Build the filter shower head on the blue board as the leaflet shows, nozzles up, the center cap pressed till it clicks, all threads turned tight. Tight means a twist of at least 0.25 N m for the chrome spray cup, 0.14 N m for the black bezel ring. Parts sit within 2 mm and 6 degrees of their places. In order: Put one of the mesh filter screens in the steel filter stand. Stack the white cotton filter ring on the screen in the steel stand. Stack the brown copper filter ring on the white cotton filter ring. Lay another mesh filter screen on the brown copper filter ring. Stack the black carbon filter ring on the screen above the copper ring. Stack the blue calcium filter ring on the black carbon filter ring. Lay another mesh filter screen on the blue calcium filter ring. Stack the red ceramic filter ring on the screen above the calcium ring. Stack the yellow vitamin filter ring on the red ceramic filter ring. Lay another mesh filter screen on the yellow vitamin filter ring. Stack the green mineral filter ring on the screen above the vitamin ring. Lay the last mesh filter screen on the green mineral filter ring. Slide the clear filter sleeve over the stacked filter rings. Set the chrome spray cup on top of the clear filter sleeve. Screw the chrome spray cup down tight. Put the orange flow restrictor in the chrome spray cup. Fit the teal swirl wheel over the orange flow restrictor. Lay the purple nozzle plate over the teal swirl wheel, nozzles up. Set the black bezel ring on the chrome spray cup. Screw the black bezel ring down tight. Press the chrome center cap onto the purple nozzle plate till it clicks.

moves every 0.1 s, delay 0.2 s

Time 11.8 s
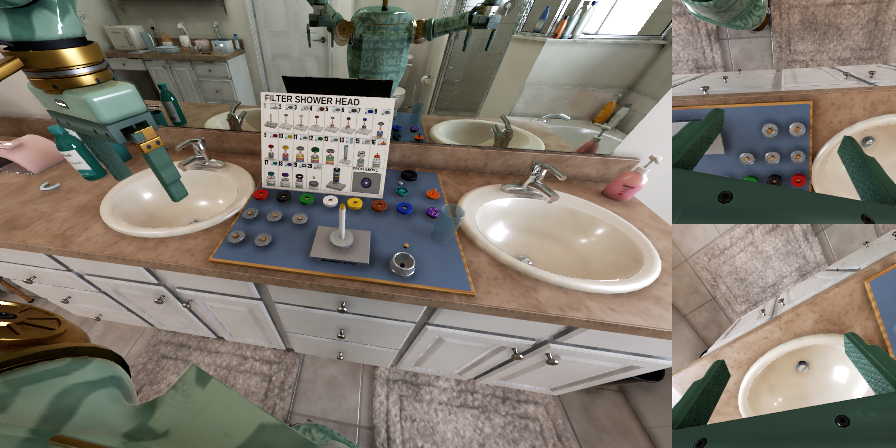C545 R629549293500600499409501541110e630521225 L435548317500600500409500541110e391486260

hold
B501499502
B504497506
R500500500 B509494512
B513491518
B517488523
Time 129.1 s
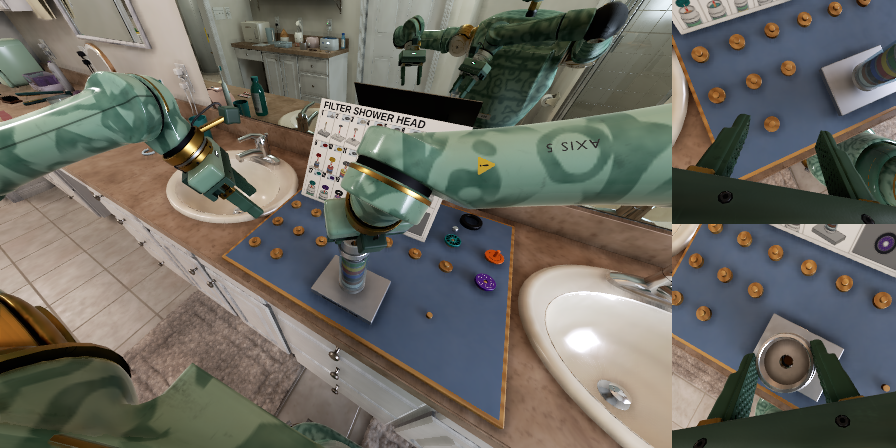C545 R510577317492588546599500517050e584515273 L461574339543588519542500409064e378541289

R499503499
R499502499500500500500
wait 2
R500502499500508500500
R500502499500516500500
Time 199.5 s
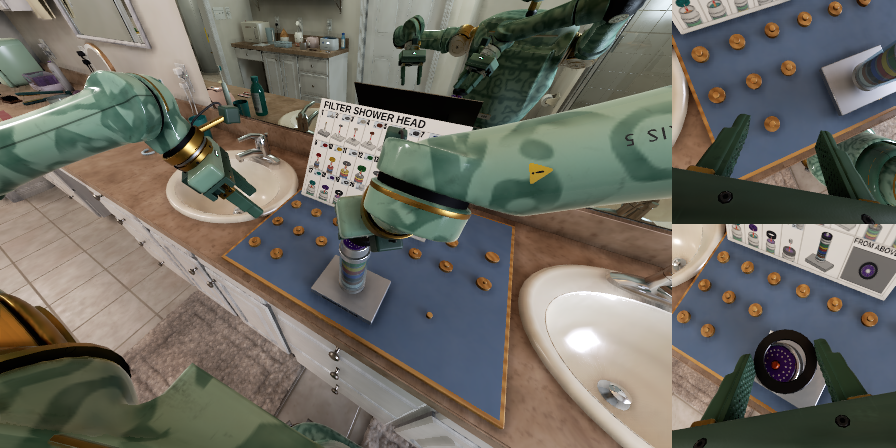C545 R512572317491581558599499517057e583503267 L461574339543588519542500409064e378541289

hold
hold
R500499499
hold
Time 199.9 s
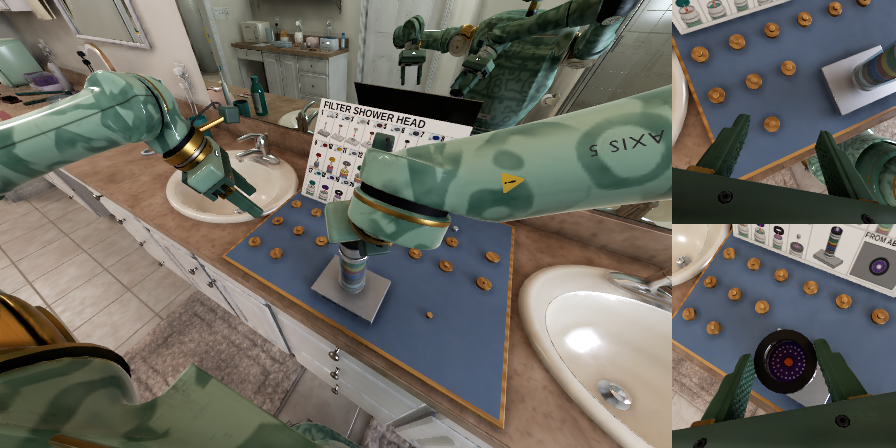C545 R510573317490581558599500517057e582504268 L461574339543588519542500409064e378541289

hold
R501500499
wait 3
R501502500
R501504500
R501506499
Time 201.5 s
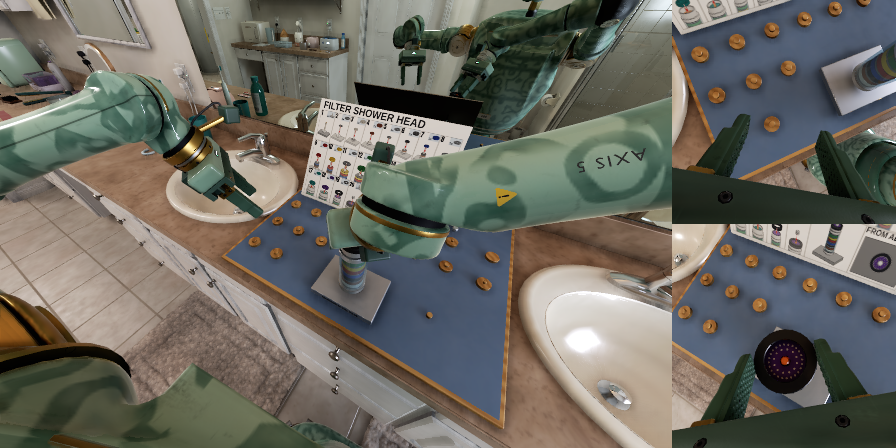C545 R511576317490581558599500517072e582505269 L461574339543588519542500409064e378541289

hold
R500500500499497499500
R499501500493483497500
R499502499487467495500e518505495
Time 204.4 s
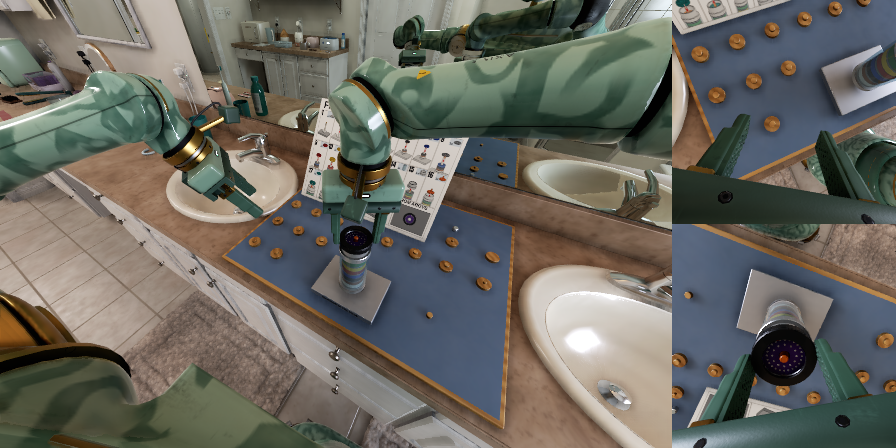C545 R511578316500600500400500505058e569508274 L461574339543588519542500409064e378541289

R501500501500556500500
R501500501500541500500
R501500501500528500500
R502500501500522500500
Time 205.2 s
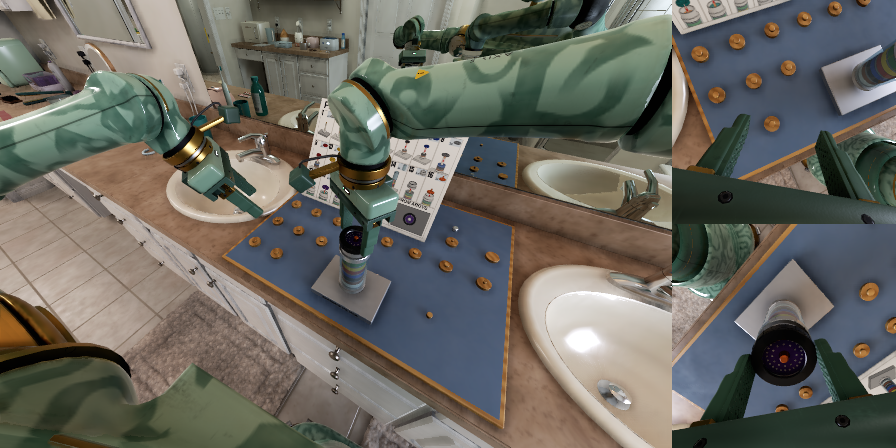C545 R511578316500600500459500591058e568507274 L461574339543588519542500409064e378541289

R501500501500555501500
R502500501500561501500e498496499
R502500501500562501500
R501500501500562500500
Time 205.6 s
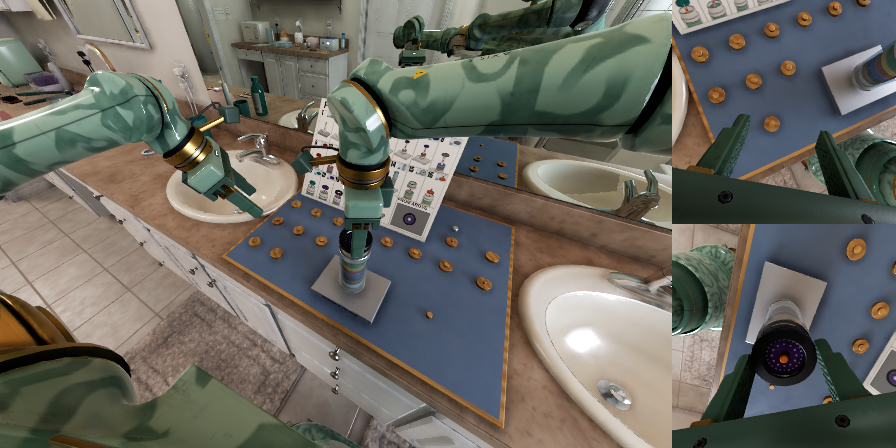C545 R511578316500600500521500598058e568506273 L461574339543588519542500409064e378541289

R501500501500562501500
R501500501500562501500
R501500501500562501500
R501500501500563501500
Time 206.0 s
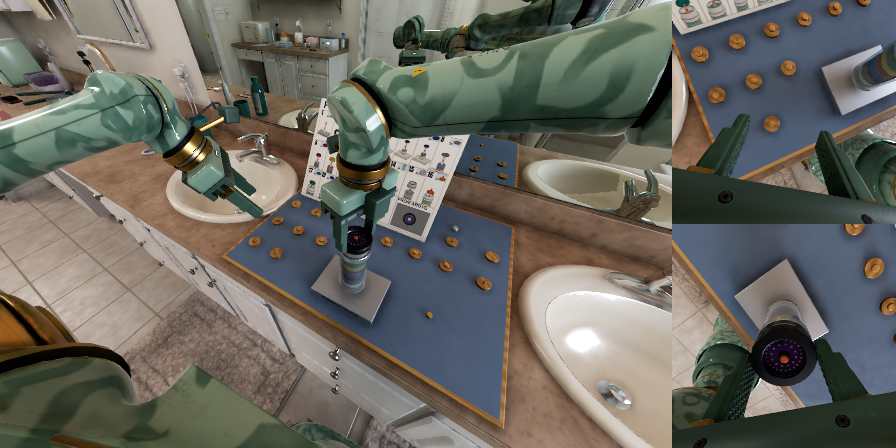C545 R511578316501600500593499536058e567505273 L461574339543588519542500409064e378541289

R501500501500562501500
R501500501500561501500
R501500501500556501500
R501500501501541501500
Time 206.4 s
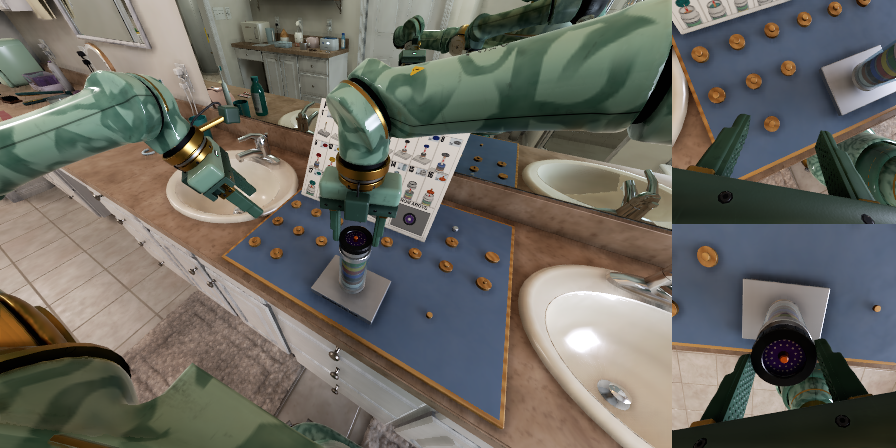C545 R511578316501600500592499460058e566504272 L461574339543588519542500409064e378541289

R501500501501527501500
R501500501501522501500
R501500501501521501500
R501500501501521501500
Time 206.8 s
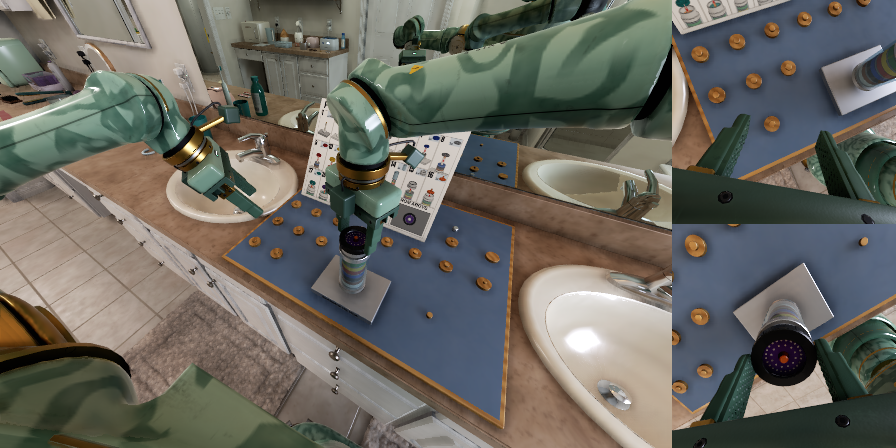C545 R511578316501600499558499419058e565503272 L461574339543588519542500409064e378541289

R501500501501527501500
R501500501501542501500
R501500501501555501500
R501500501501561500500
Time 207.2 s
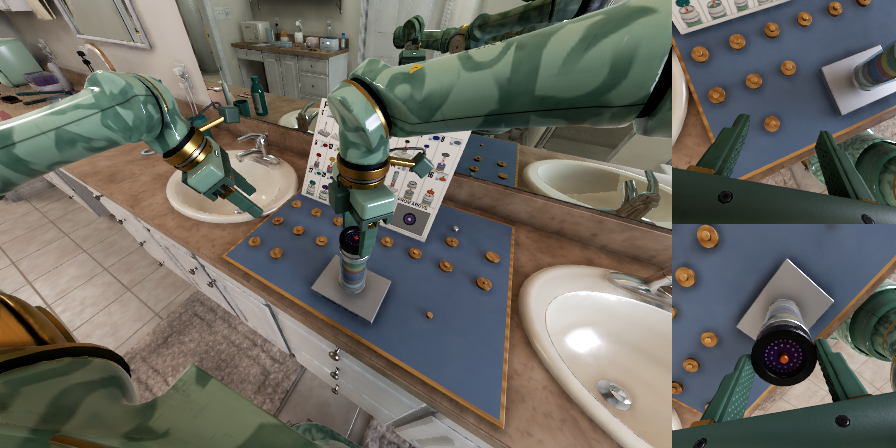C545 R511578316500600499516499401058e565503272 L461574339543588519542500409064e378541289

R501500501501553500500e495492496
R501500501501530500500
hold
hold
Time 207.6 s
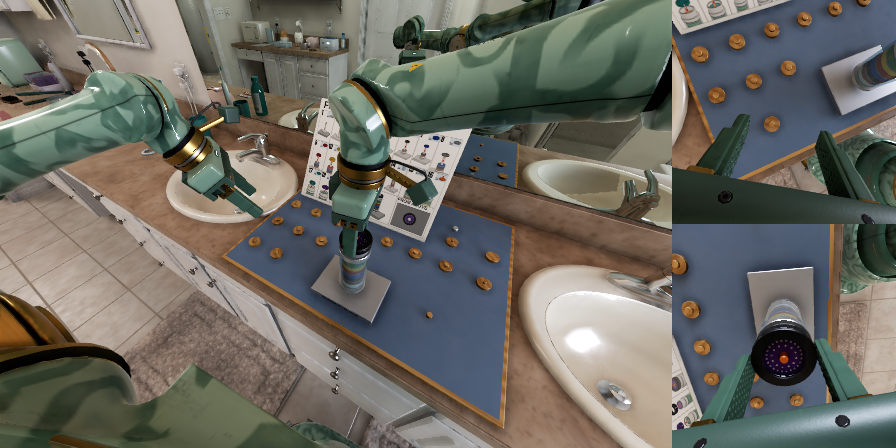C545 R511578316500600499451499413058e563501271 L461574339543588519542500409064e378541289

R501500501501476500514
R501500501501451500500
R501500501501440500500
R500500500501439499500
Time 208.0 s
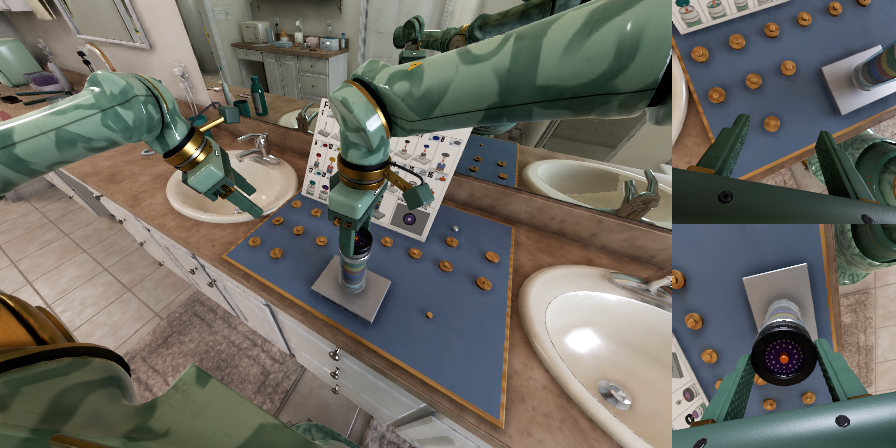C545 R512578316500600500469500405072e564501271 L461574339543588519542500409064e378541289

R499499499501439499500
R500499499500439500500
R501500499500439500500
R500500500500439500500
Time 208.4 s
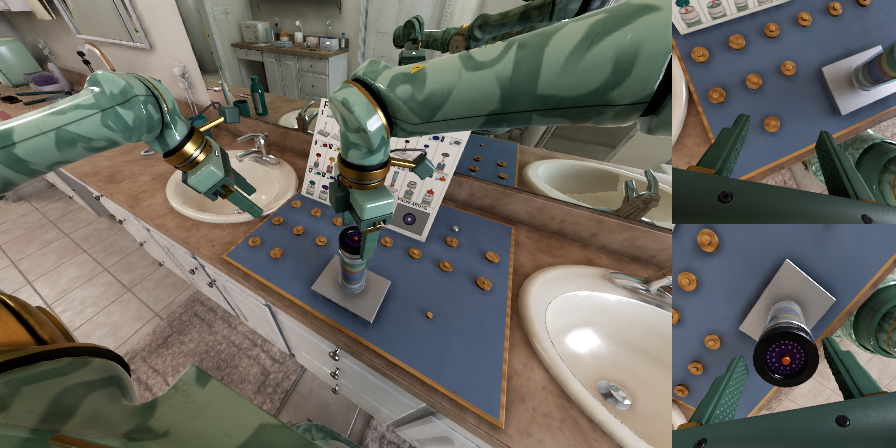C545 R511578316500600500554500416072e566503272 L461574339543588519542500409064e378541289

R500499500501439500500
R500500499501439500500
R500500499500439499500
R500500500500439499500
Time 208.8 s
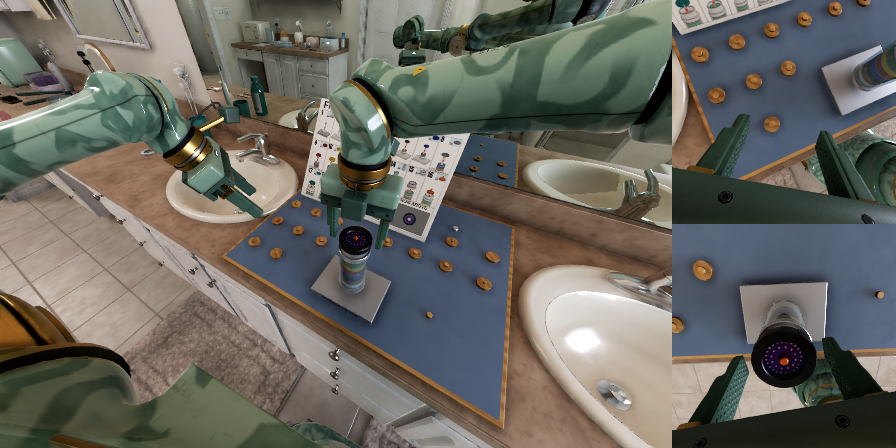C545 R512578316500600500599500488072e567505273 L461574339543588519542500409064e378541289

R500499500500439500500
R500499499500439500500
R500500499501439500500
R500500499501438500500
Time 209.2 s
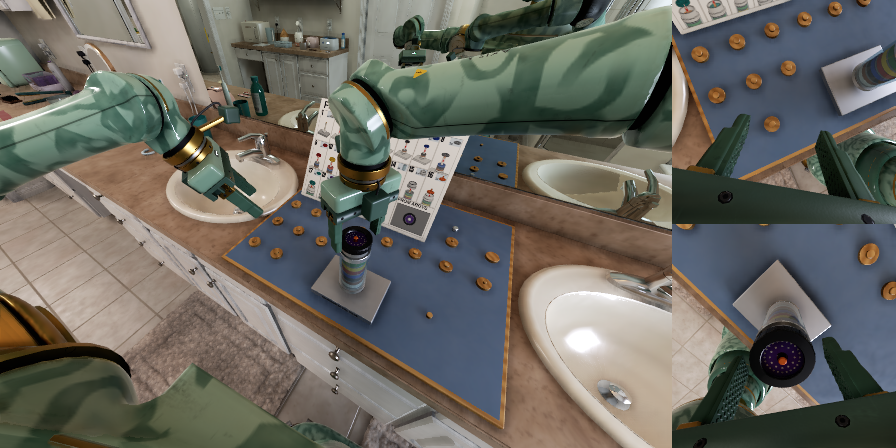C545 R512578316500600500572500569072e568506273 L461574339543588519542500409064e378541289

R500500500500439500500
R500499500500439499500
R500499500500439499500
R500500499500439500500
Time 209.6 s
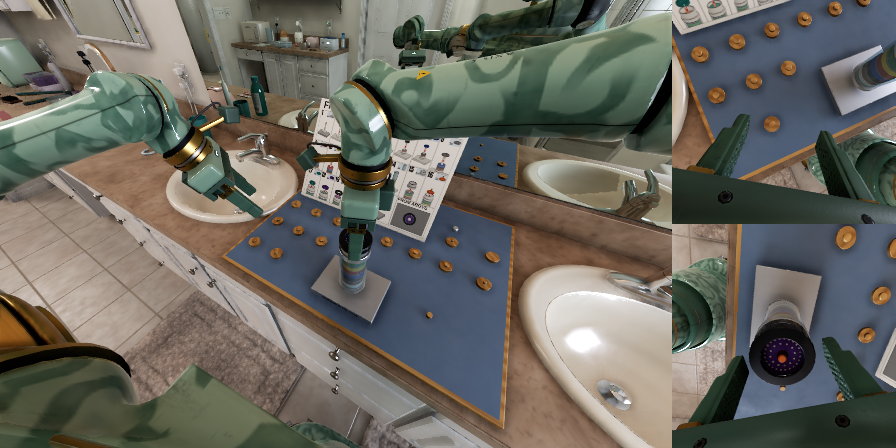C545 R512578316500600500492500600072e568507274 L461574339543588519542500409064e378541289

R500500499500439500500
R500500499500439500500
R500499500500440499500
R500499500500443499500
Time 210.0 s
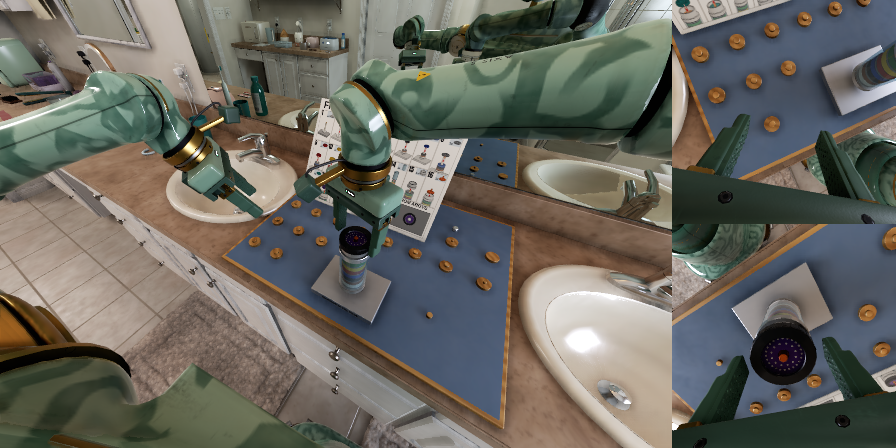C545 R511578316500600500412500548072e569508274 L461574339543588519542500409064e378541289

R500500499500463500500
R500500499500485500500
hold
hold
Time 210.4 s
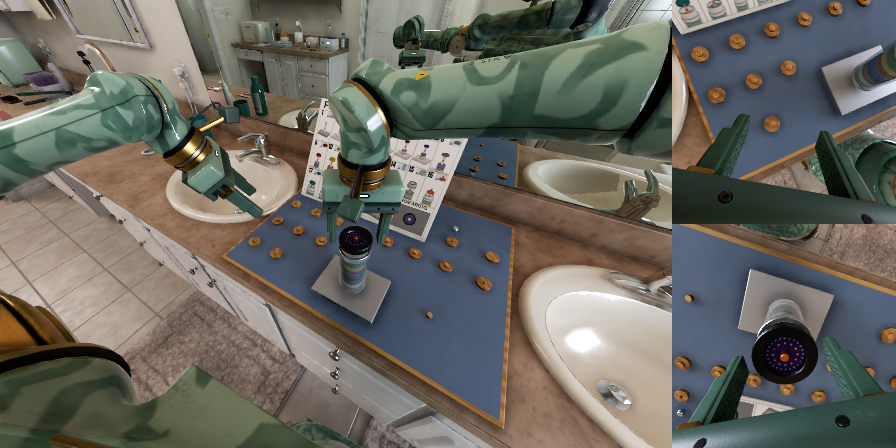C545 R511578316500600500400500495072e569508274 L461574339543588519542500409064e378541289

R500500500500525500476
R500500500500549501500
R500500499500561501500
R501499499500561500500
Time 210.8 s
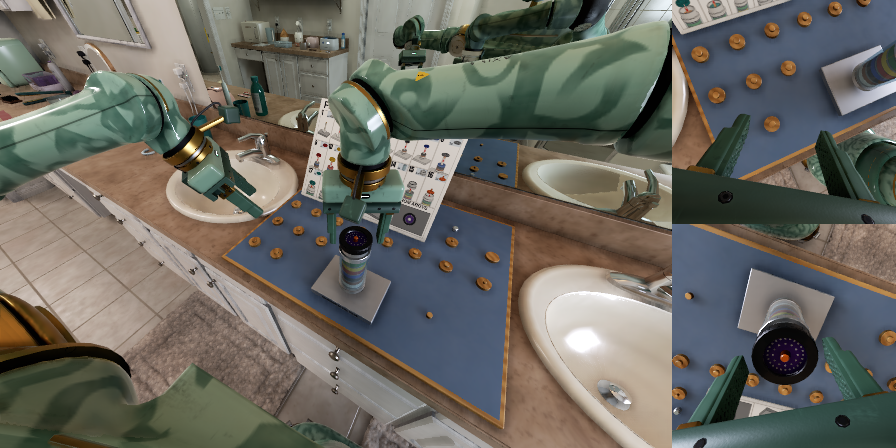C545 R511578316500600500402500518059e568508274 L461574339543588519542500409064e378541289

R500499499500561501500
R500499500500561501500e499497499
R500499500500562501500
R500499500501562500500
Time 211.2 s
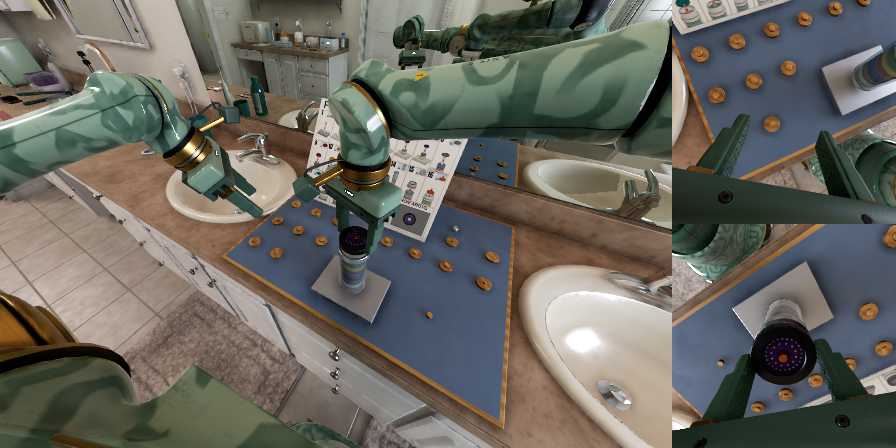C545 R511578316500600499461501592058e568508274 L461574339543588519542500409064e378541289

R500499501500561500500
R500499501500561500500
R500499501501561500500
R500499502501562500500
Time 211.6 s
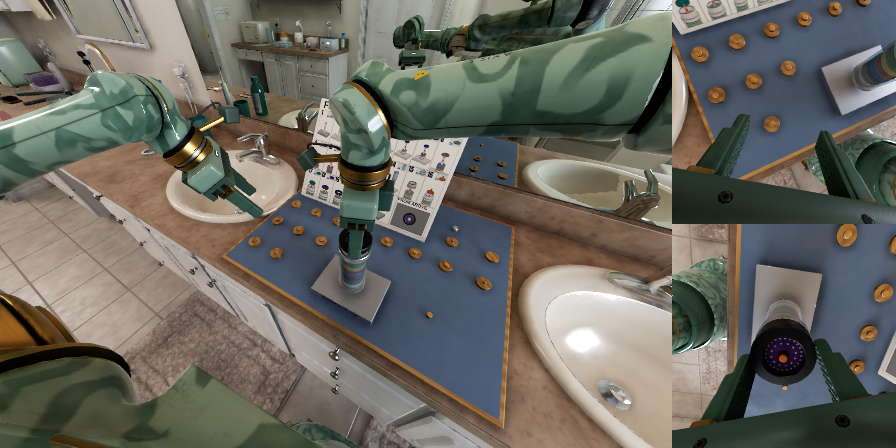C545 R511578316500600500536500593058e568507274 L461574339543588519542500409064e378541290

R500499502500561501500
R500499502501559501500
R500499502501545500500
R501499503500530500500
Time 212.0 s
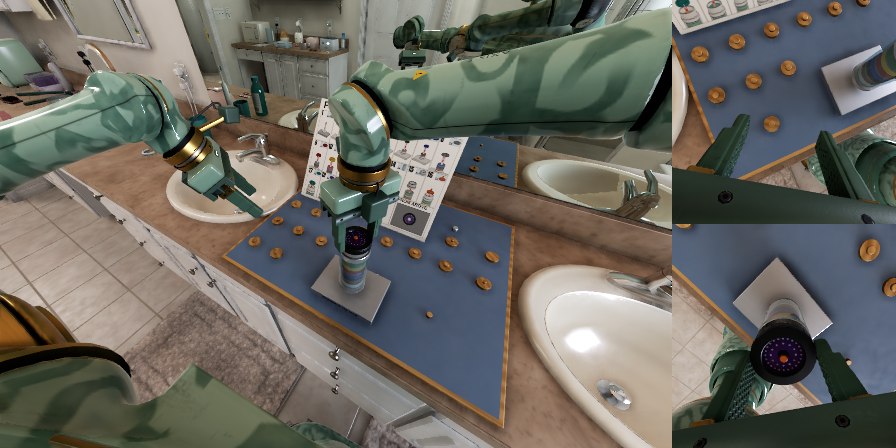C545 R511578316500600500595500531058e567506273 L461574339543588519542500409064e378541290

R501499503501522501500
R501499503501520500500
R501499503501520500500
R501499503501523500500
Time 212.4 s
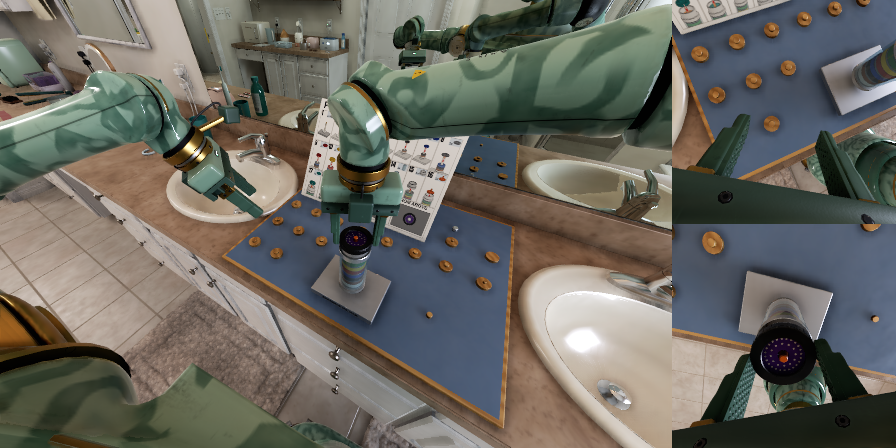C545 R511578316500600499599500487058e567505273 L461574339543588519542500409064e378541290

R501499503501536500500
R502499503501551500500e498494497
R502499503501560500500
R502499502501558500500
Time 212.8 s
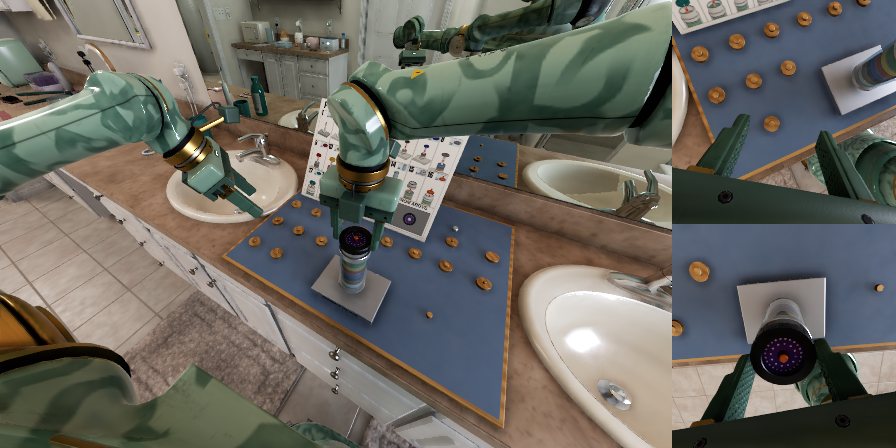C545 R511578316500600499584500445058e566504273 L461574339543588519542500409064e378541290

R502499502501544500500
R502499502501530500500
R503499502501523500500
R503499502501521500500
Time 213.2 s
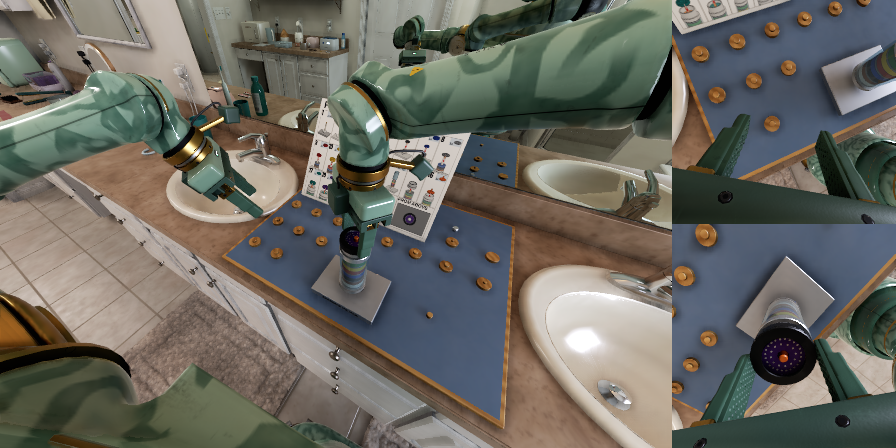C545 R511578316500600499527499404058e565503272 L461574339543588519542500409064e378541289

R503499501501520500500
R503499501501522500500
R503499501500537500500
R503499501500548499500
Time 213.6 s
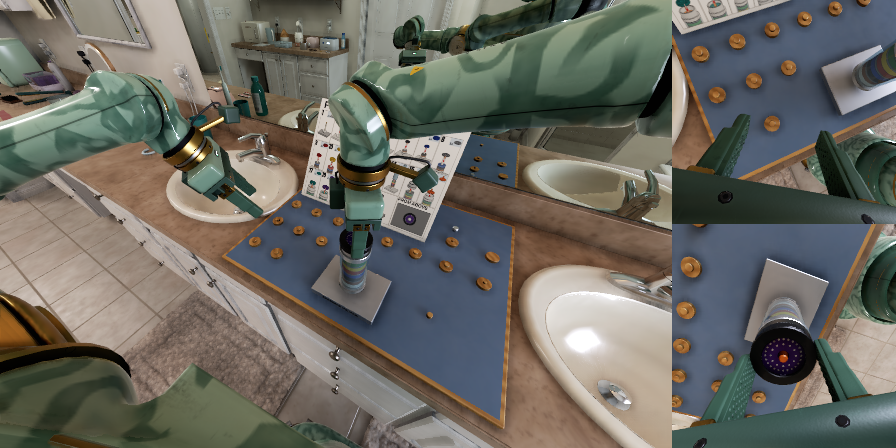C545 R511578316499600500497500400058e565502272 L461574339543588519542500409064e378541289

R503499501500535499500
R503499500500514499500
hold
hold
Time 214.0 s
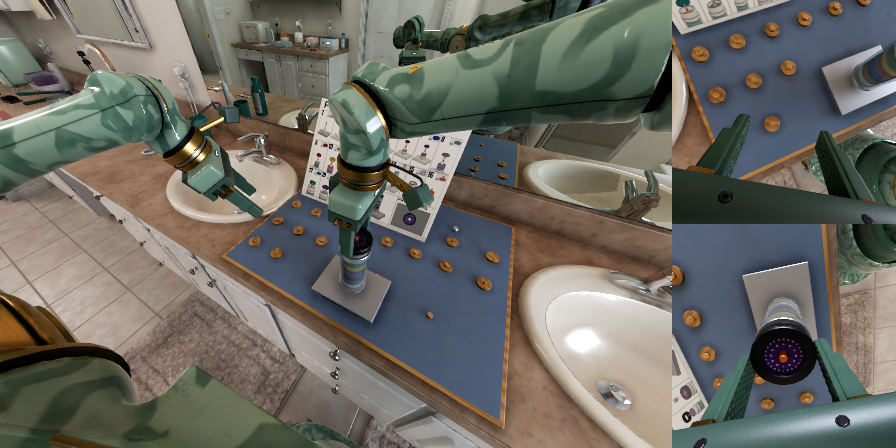C545 R511578316500600500449500414058e564501271 L461574339543588519542500409064e378541289

R501500499500500500500
hold
hold
hold
R500499499500500500500
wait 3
R500499499500496500514
R501499500500475499500
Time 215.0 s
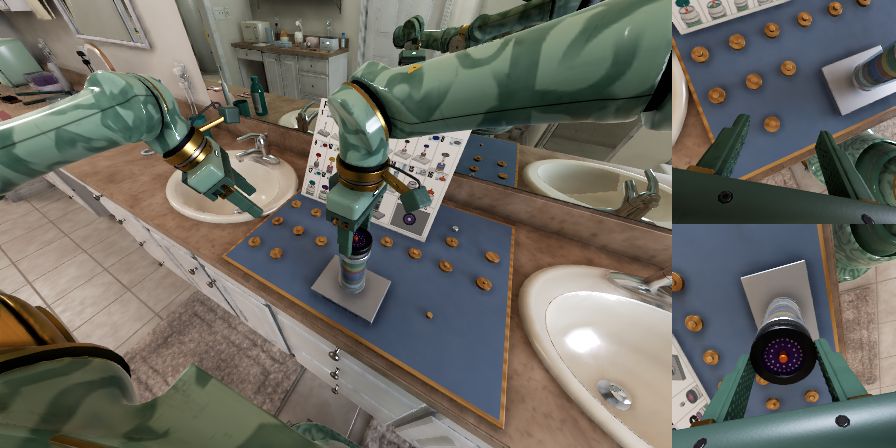C545 R511578316499600500448500415058e564501271 L461574339543588519542500409064e378541289

R502499500500453499500
R502500500500441500500
R501500500501439500500
R500500500501438500500
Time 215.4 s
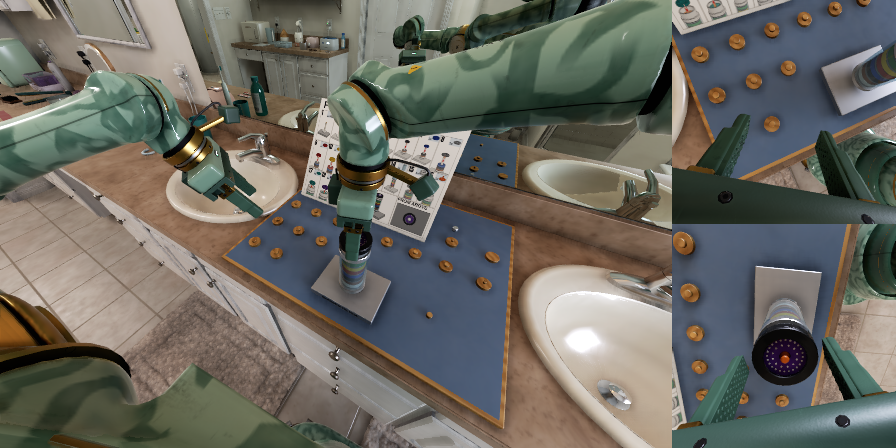C545 R511578316500600500501500400072e565503272 L461574339543588519542500409064e378541289

R500499499500439499500
R500499499500439499500
R500500500501439500500
R500500500500439500500
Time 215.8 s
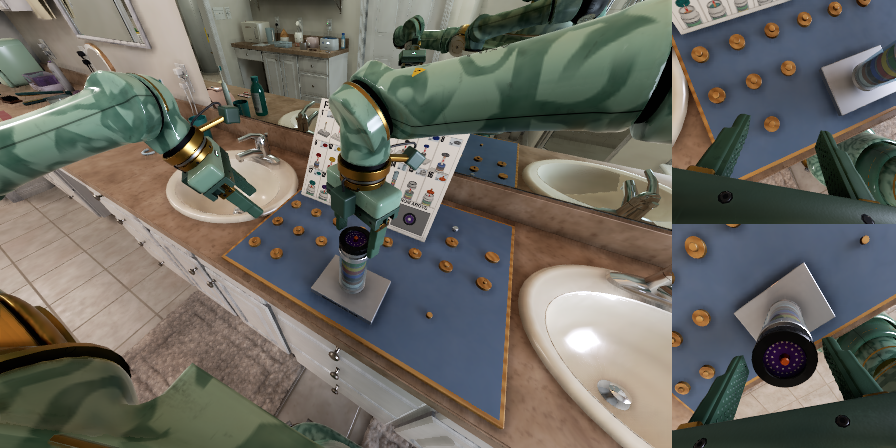C545 R511578316500600500578500438072e566504272 L461574339543588519542500409064e378541289

R500499499500438500500
R500499499500439500500
R500500500501439500500
R500500500501439500500
